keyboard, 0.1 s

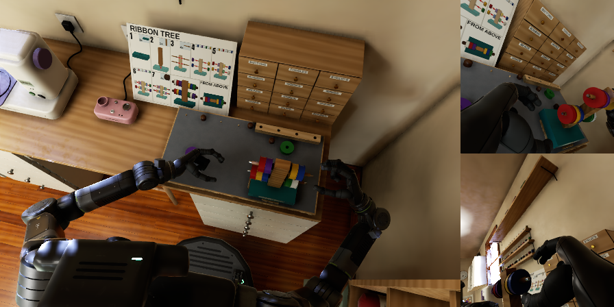R 270 847 279, -97 0 25, 16 -77 62, 58, tips 15 10 124, 23 83 126, 6 83 125, -10 40 66, -21 39 60. L -46 920 332, 90 30 -31, -30 -8 -95, 58, tips 15 -10 124, 24 -83 125, 6 -83 126, -10 -40 66, -22 -39 60. Base. Camera 1059, 0 92 39, 100 0 0

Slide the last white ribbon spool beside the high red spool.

L> a13 f1 i3 e2 j3
